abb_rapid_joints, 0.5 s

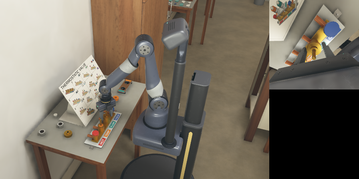R joints -21 20 116 0 43 57, 349 109 65, 0 0 -100, -59 -81 0, 54. Torso joints 485. Base. Camera -205 1280 1218, 25 -77 -59, -95 -32 3
MoveAbsJ [-20.7,20.2,116.2,-0.2,43.5,56.7], vmax, fine, tool0;
g_MoveTo 54.1;
Set_torso [484.8];
Set_base [0.0,0.0,0.0];

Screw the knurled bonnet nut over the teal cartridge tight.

MoveAbsJ [-20.6,20.2,116.3,0.0,43.3,-11.9], vmax, fine, tool0;
Set_base [-0.2,-0.2,0.0];
